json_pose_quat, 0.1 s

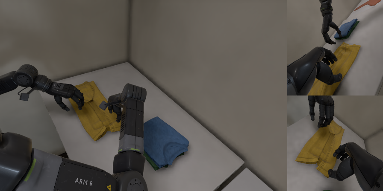R 437 -39 84, -2 4 -100, 23 97 4, 45, tips 15 17 124, 21 77 125, 4 77 125, -13 77 122, -27 79 110. L 326 114 86, 23 -16 -96, -71 64 -28, 43, tips 15 -18 124, 21 -76 126, 4 -76 125, -13 -76 122, -28 -78 110. Base. Camera 86 -498 682, 58 51 -64, 70 -71 8
{"right": {"position": [0.437, -0.039, 0.084], "rotation": [0.012, -0.117, -0.993, -0.020], "gripper": 0.045, "thumb": [0.015, 0.017, 0.124], "index": [0.021, 0.077, 0.125], "middle": [0.004, 0.077, 0.125], "ring": [-0.013, 0.077, 0.122], "little": [-0.027, 0.079, 0.110]}, "left": {"position": [0.326, 0.114, 0.086], "rotation": [0.072, -0.404, 0.904, -0.121], "gripper": 0.043, "thumb": [0.015, -0.018, 0.124], "index": [0.021, -0.076, 0.126], "middle": [0.004, -0.076, 0.125], "ring": [-0.013, -0.076, 0.122], "little": [-0.028, -0.078, 0.110]}, "base": [0.000, 0.000, 0.000]}

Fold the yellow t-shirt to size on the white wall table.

{"right": {"position": [0.441, -0.040, 0.082], "rotation": [0.017, -0.113, -0.993, -0.020], "thumb": [0.015, 0.016, 0.124]}, "left": {"position": [0.325, 0.095, 0.087], "rotation": [0.063, -0.344, 0.931, -0.106]}}
